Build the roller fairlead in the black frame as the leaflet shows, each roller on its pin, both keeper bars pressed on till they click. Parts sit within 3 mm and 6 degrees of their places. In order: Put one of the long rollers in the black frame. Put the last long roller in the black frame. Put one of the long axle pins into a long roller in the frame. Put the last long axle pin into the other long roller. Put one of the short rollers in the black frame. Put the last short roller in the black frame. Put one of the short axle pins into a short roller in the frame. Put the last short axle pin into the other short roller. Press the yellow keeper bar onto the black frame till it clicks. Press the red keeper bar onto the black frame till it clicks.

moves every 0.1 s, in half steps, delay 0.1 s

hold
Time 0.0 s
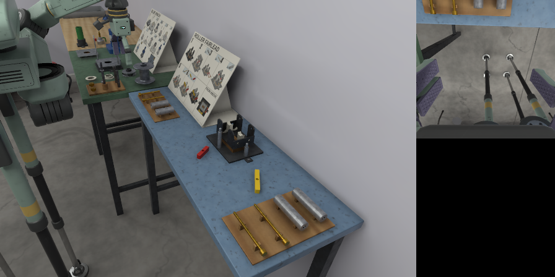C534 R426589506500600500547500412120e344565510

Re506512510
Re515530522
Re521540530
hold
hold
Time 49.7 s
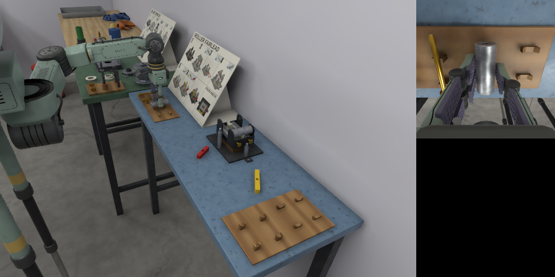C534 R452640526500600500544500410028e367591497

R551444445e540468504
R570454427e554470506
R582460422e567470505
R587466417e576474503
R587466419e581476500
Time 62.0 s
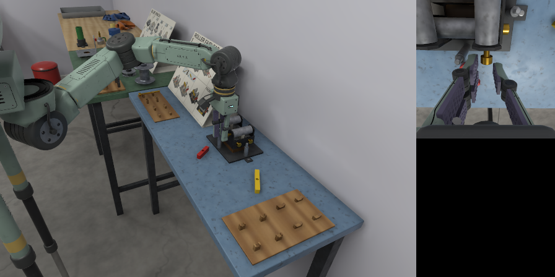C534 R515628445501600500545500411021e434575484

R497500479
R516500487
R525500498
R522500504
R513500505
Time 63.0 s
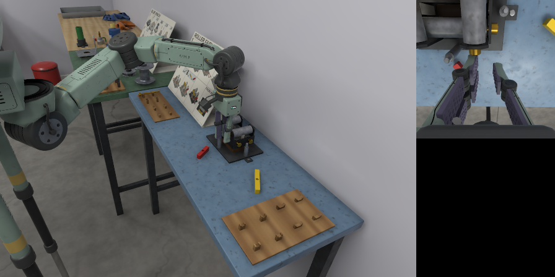C534 R517626442501600500545500411021e436574482

R459454524500500500507e457474514
R442464555e433478526
R430480581e416496538
R424494596500500502500e405508542
R421504597e404512535
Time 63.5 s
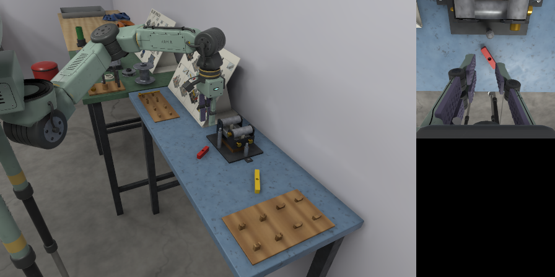C534 R503618455502600500545500411028e422569488

R422508596e404514529
R421510599e405518525
R424510596e411520518
R421514597e410524514
R422516596e416522507
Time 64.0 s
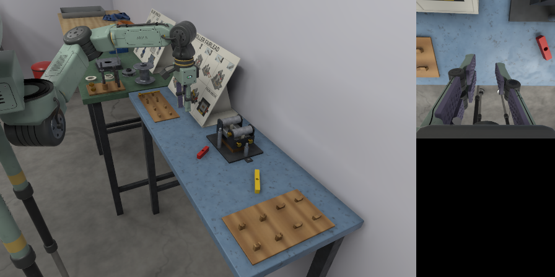C534 R482620481501600500545500411028e396574495

R422516596e419520502
R420518595500502502500e424522499
R420518595e429524496
R422520594e436524494
R422520594e440520491
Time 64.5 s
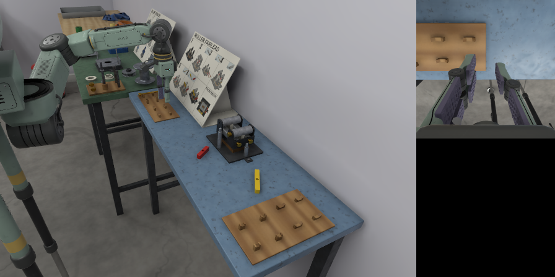C534 R460625506501600499544499410028e374580496

R422522594e449520491
R423522592e455518490
R420524593e457516489
R420526593
R425526590
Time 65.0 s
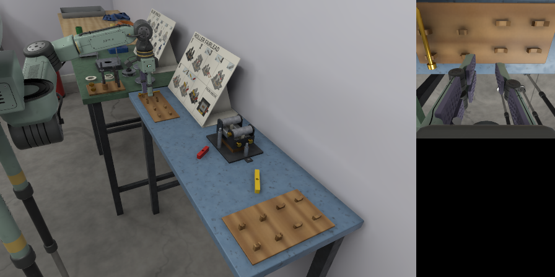C534 R439631531501600499545499410028e360586493

R431526585e483514496
R443522568501500502500
R461514546
R483506525
R496502507
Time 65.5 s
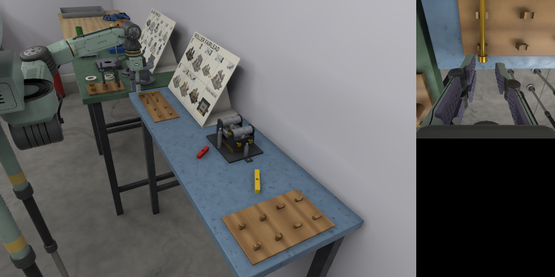C534 R424636549500600499544499410028e355590493

hold
hold
R502500500
hold
R502508500
R500520500
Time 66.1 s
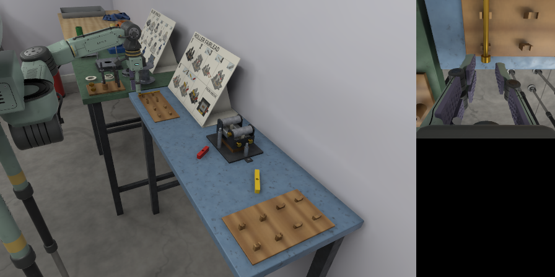C534 R424636549500600500544500410028e356590493

R500528500
R500528500
R500520500500500500479
R500512500
hold
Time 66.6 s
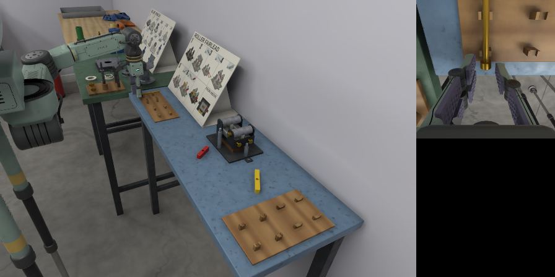C534 R424642549500600500544500410028e355594493

hold
hold
hold
hold
hold
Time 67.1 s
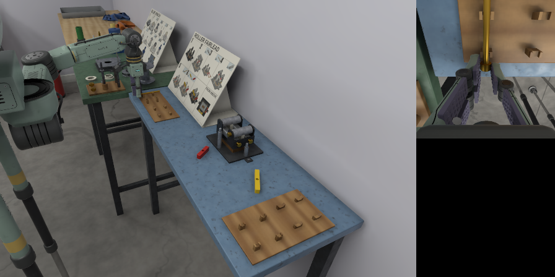C534 R424643550500600500545500411014e355594493

R504476493
R510456484e501472496
R533452451e501470496
R553472421e502484499
R567486400500500500500e508490502
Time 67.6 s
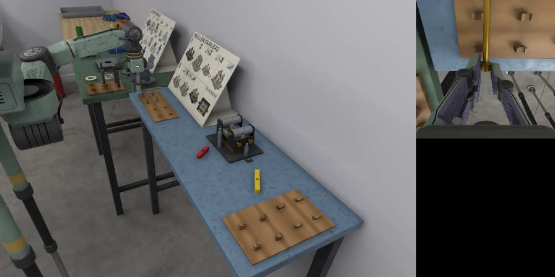C534 R427636545500600500545500410014e355590492

R569492394e510492502
R570494390e523494508
R572498388e530492510
R572496390e538488512
R569494392e548484512
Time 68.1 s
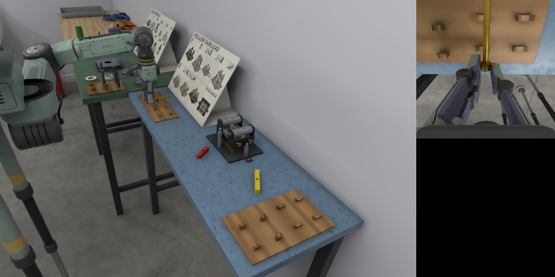C534 R445634517500600501544501410014e359588494

R572492390e559482513
R571490392e565484513
R572488390e576482511
R572488390e580478508
R574486391e592474503
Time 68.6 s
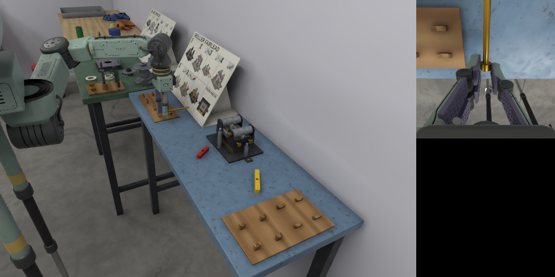C534 R464632488499600500545501410014e375583497

R573486395e596476498
R574486395e601478493
R570488404e599480486
R558492426e580488486
R542496449e557494488
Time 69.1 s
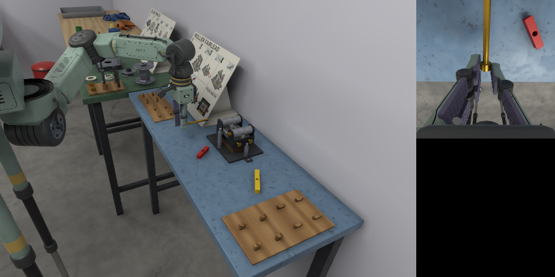C534 R483629460499600500545501410014e401576496

R522498477e527496492
R508500494
hold
hold
R505500503
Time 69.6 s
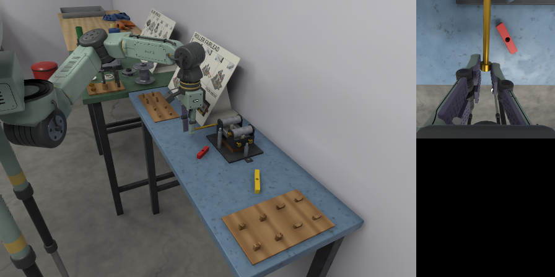C534 R489628453500600500545500411014e409575494

R513500507500498500500
R516500508
R516500508
R518500509
R522500512
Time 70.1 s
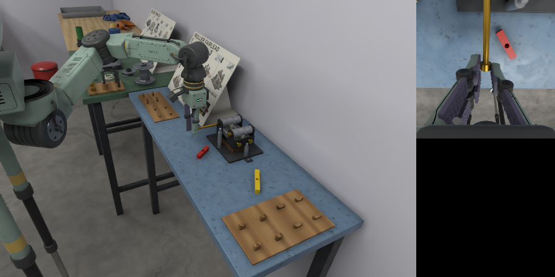C534 R492628455500600500545500411014e411576494

R531500516
R542500521e529498491
R548500523
R548500523
R544500522
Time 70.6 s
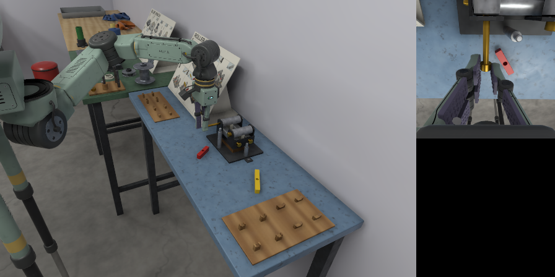C534 R502628459499600499545500411014e418576492

R538500520
R522500512
hold
hold
hold
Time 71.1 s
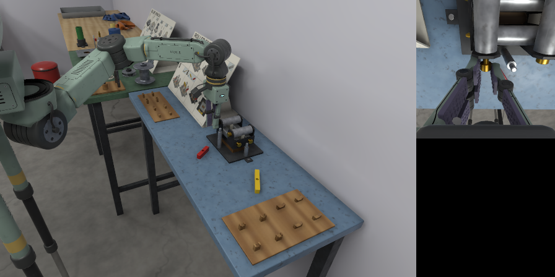C534 R510629463500600500545500411014e424578490

R500500500500500500510
R500500500500500500507
hold
hold
R498500500
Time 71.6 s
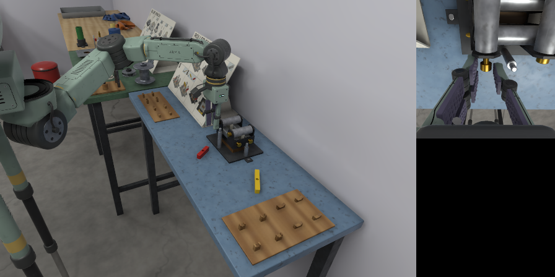C534 R509628463500600500545500411024e424578490

R487500501
R477500502
R486500513
R502498523e496492499
R513500520e507494496
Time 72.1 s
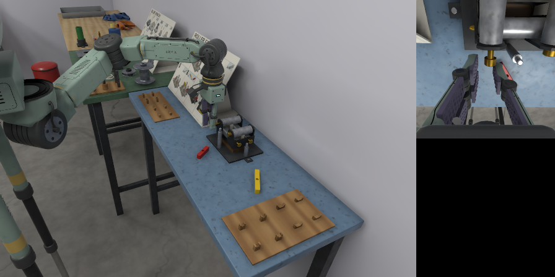C534 R506628464500600500545500411021e421578491

R516500510
R511500505
hold
hold
R495488497
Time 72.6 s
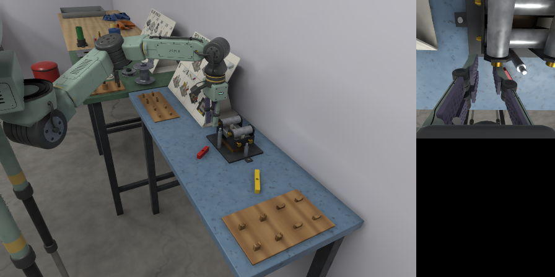C534 R509628467499600499545500411021e423577491

R488472491500496498500
R488452476500488500500
R494442459500476500509
R514450429500460500500e528456470
R534470401500450500500e552458458
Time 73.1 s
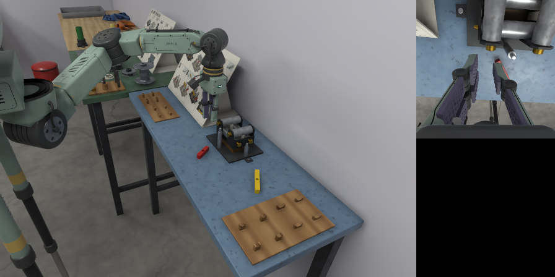C534 R507621464500600500551500414021e422573489

R546488384500446500500e574478453
R552504385500448500500e584506454
R559518391500450500500
R562530396500454500500
R566542403500456500500
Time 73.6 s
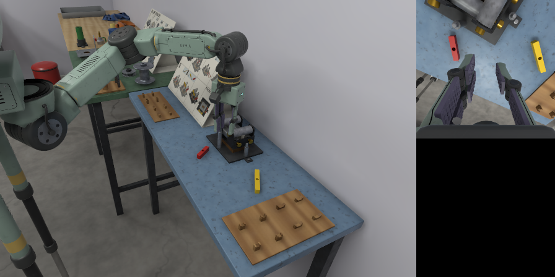C534 R519617434500600500586500448030e441569477

R568554414499460498500e574518436
R570566429499466498500e565526440
R568570443500470498500e558534443
R555562463500478498500e544534456
R541546477500486498500e528528470
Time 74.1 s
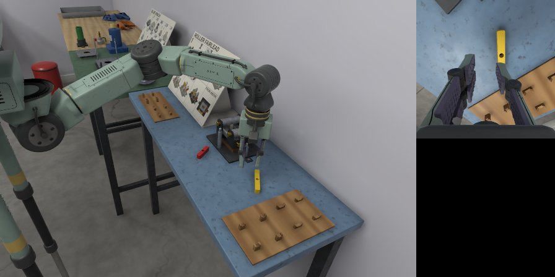C534 R537632412499600500598501481030e461575459

R520524493e511514488
R507508498
hold
hold
R501518513
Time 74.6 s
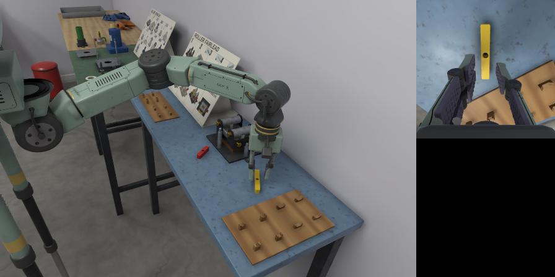C534 R543638409500600500599500487030e465578455

R501534519
R500540516
R500534506498500500476
R500522502
R500508500
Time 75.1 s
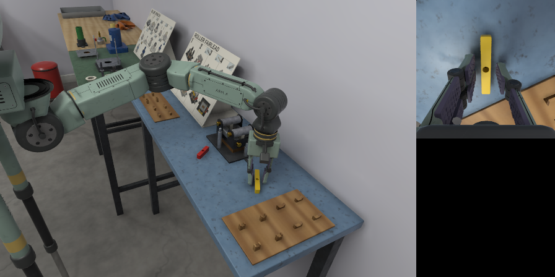C534 R543646412500600500599500487030e465583457

hold
R500500500
hold
hold
hold
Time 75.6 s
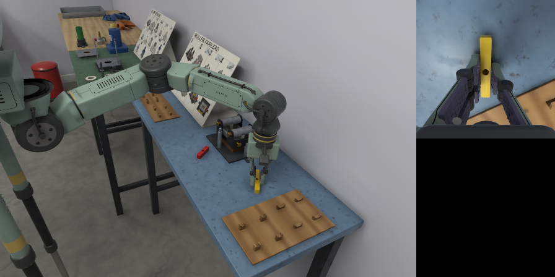C534 R543647412500600500599500487013e465583458

hold
R500478502500496500500
R497454503500494500500e492472498
R488428515500488500500e484458504
R478414528502482500500e474454514
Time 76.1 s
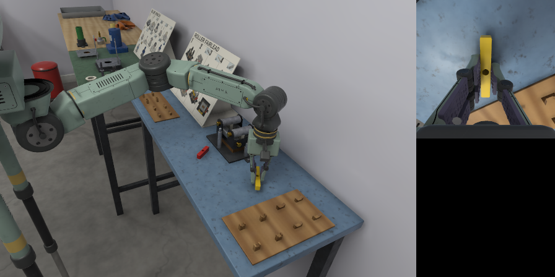C534 R542642412500600499599500490013e464580458

R470408544500476500500e463448524
R461414554500472502500e455454532
R453422571500468502500e451476547
R448440582500468502500e444488556
R444470591500466502500e433490559
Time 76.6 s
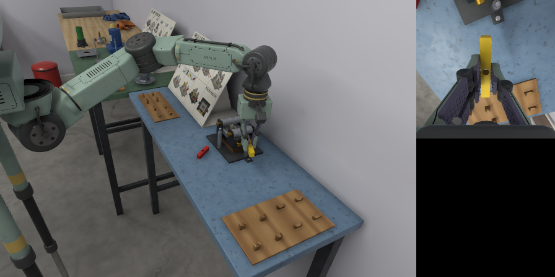C534 R534619425500600500599500512013e453569466

R441494594500466502500e427492560
R443514593500470500500e427500558
R449528584500476500500e434506549
R460530568500482502500
R472520546500488502500
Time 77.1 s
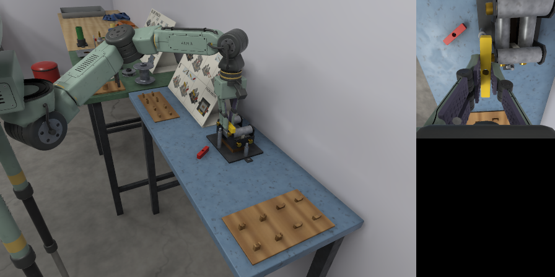C534 R519618449501600500592499540013e434568481

R486510521
R496504507
hold
hold
R500510498
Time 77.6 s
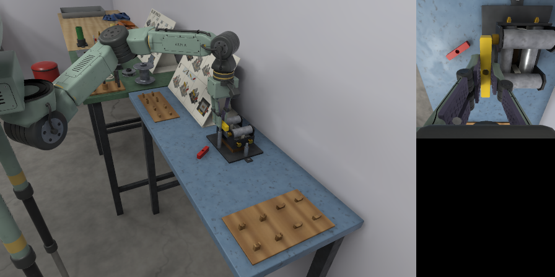C534 R515621455500600499590500544013e429570484

R502518499
R502522499
R500518500
R500518500
R500518500
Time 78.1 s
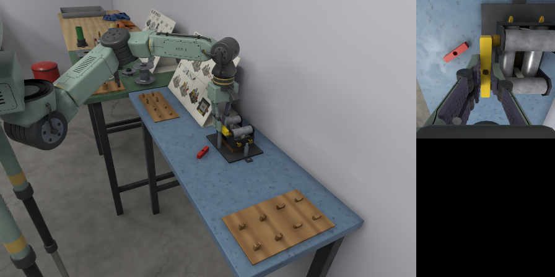C534 R515625455500600499590500544013e430572485

R500512500
R500504500
hold
hold
R500510500
R500518500
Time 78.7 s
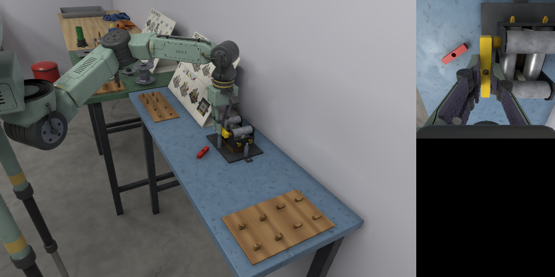C534 R515628455500600499590500544013e430573486

R500524500e500504502
R500530500
R500532500
hold
R500532500500500502500
hold
R500530500
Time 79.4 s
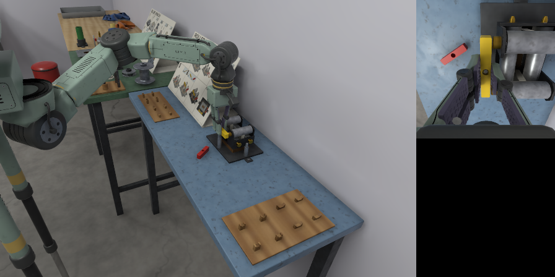C534 R515628455501600500590499544013e430573485

R500514500
R500500500
R500496500
hold
hold
R500498500500500500510
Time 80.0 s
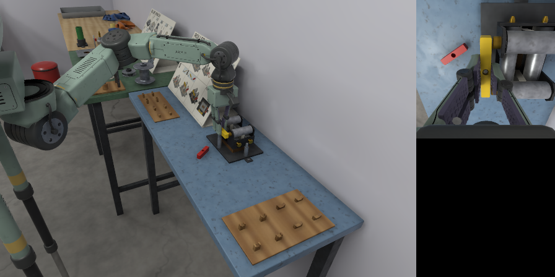C534 R515628455500600500590500544013e430573485

R500500500500500500507
hold
hold
hold
hold
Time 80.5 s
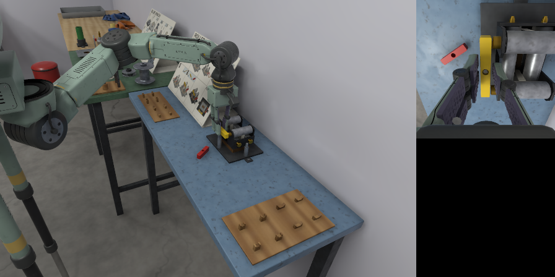C534 R515628455500600500590500544020e430573486

hold
R500478500
R500454500500504500500
R495450497502524500500e498478491
R487460493502548500540e497484495
R478474490504572501540e491498504
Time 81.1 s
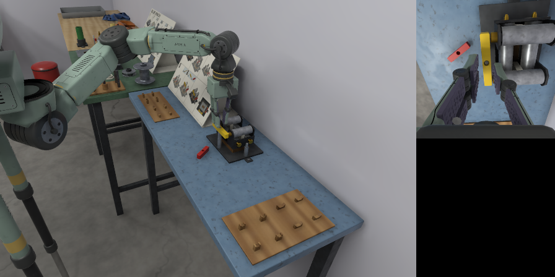C534 R514619454500600500594500533020e430570484

R470486488504588501540e487508511
R467498485504598501540e483516516
R467508485504600499540e481520518
R467518485504598499533e478530521
R468522488504598499500e478534521
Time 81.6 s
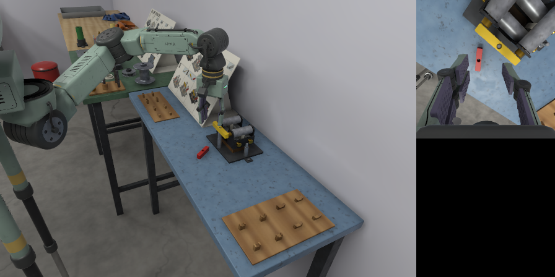C534 R506618451503600504587499451053e425572487

R473528491503598497500e478540523
R477534494503600497500e478546523
R481542495501600496500e480554522
R485546496501600496500e480558520
R488548499501596496500e483558516
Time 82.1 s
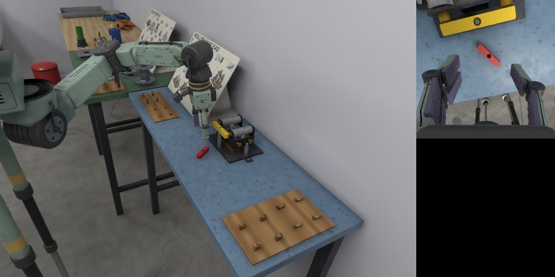C534 R500627449509600501515500401073e419584493

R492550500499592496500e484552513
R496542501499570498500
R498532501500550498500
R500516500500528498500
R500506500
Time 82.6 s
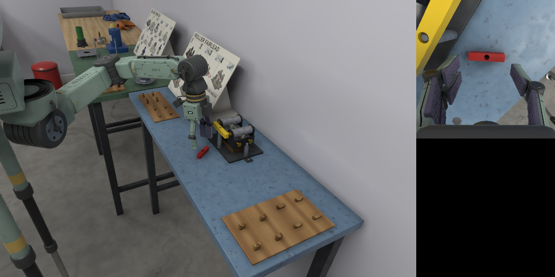C534 R498638449510599494451500413073e416596497

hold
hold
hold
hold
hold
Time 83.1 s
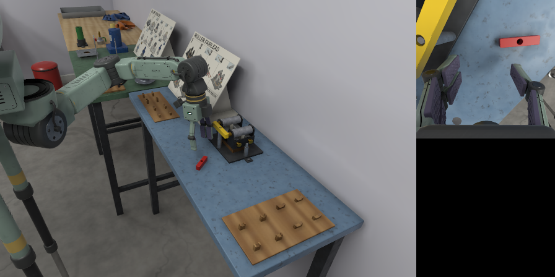C534 R498638449511599494450500413073e415597497

hold
R499496481503500505500
R498494458506500510500
R499496438507502512500
R499500432505502512500
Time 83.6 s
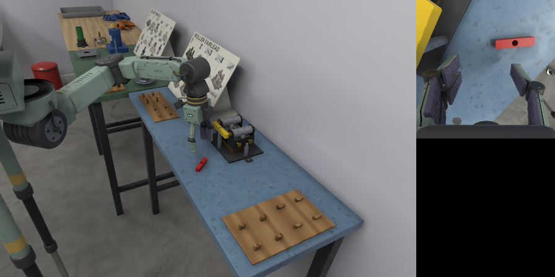C534 R498637443506600497450501413073e419595495

R498504442504500509500e547480477
R498508460502500507500
R499506479
hold
hold
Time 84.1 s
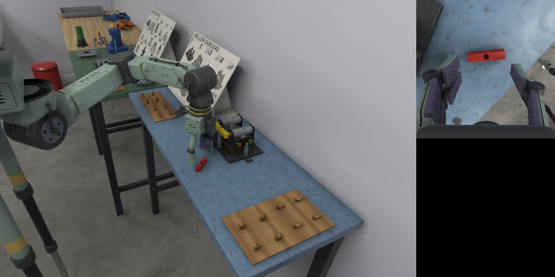C534 R498638432500600500449500414073e430591490

hold
R502518499500490500500
R503536495500480500500
R501540494500484500500
R500532498500494500478
R500520500
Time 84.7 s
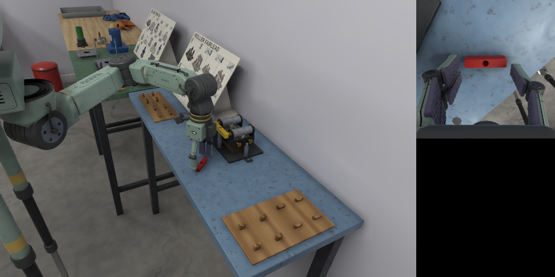C534 R498644431500600500458500409073e431594490

hold
R500502500
hold
hold
hold
